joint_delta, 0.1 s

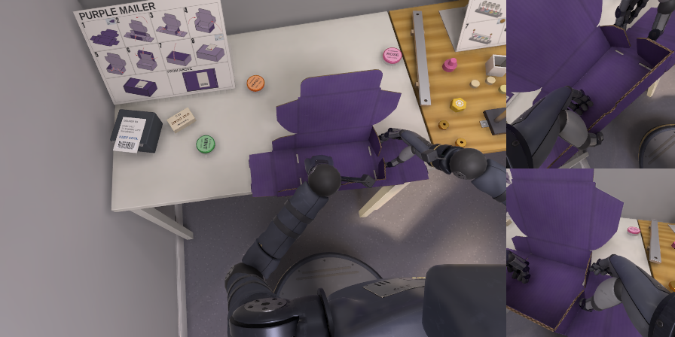R joints 11 50 -39 115 37 -40 60, 465 -143 865, 0 57 -82, 100 -1 0, 62, tips 13 17 126, 20 95 127, 4 94 126, -12 101 121, -28 101 104. L joints 14 13 -42 115 6 -94 34, 413 42 844, -19 3 -98, -96 20 20, 55, tips 15 -12 124, 21 -83 125, 4 -81 125, -12 -77 122, -28 -79 109. Torso joints 750. Base. Camera 137 198 1772, 35 4 -94, -11 -99 -8

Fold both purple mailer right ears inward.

R514448487516425416521520t502484500i501504500m500509500r500506500l500504498 L500498499481509492496498t501499500i500503501m500500500r500500500l500499500 T499 B500500500
